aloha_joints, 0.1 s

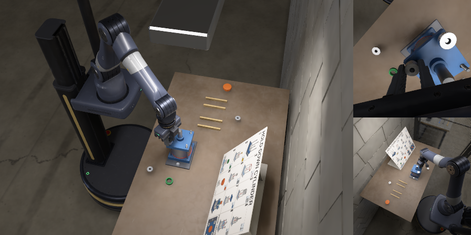R joints 35 35 83 0 62 -11, 442 -266 144, 0 1 -100, 41 91 0, 25. Torso joints 532. Base. Camera 755 -1036 1345, -21 58 -78, 96 27 -5
[0.612, 0.609, 1.454, 0.005, 1.081, -0.187, 0.22, 0.532, 0.000, 0.000, 0.000]

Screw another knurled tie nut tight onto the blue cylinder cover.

[0.611, 0.606, 1.456, 0.006, 1.079, 0.274, 0.18, 0.532, 0.000, 0.000, 0.000]
